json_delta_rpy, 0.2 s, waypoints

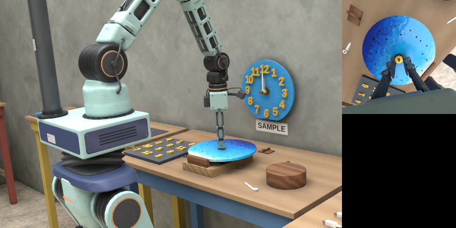R 460 -11 83, 0 0 -100, -68 -73 0, 23. Base. Camera -623 -1126 535, 60 77 -21, 77 -63 -8

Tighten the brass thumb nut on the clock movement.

{"arm": {"position": {"x": 0.5, "y": -1.3, "z": -1.0}, "rotation": {"roll": -0.6, "pitch": -0.4, "yaw": -28.0}, "grip": 0.13}, "base": {"forward": 0.1, "left": 0.7, "turn_left": 0.0}}
